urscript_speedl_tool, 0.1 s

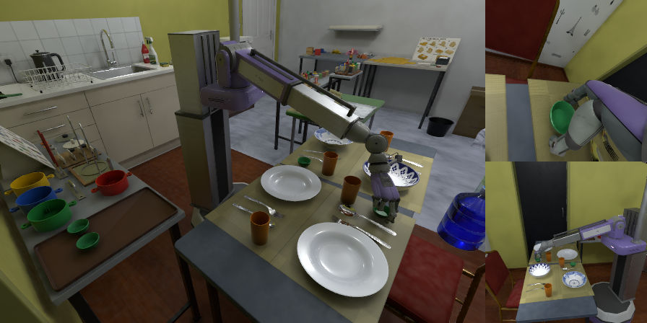R 469 596 611, 0 100 0, 7 0 -100, 72, tips 15 4 122, 24 91 122, 6 91 123, -8 31 78, -18 32 70. Base. Camera 609, -1 53 85, 100 3 0

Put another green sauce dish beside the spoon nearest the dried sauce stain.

speedl(in_tool([-0.012, 0.002, -0.094, 0.00, 0.00, 0.00]), a=5)
rq_move(57)
set_thumb([0.000, 0.000, 0.000])
set_index([0.000, 0.000, 0.000])
set_middle([0.000, 0.000, 0.000])
set_ring([0.000, 0.000, 0.000])
set_little([0.000, 0.000, 0.000])
set_base([0.000, 0.000, 0.00])
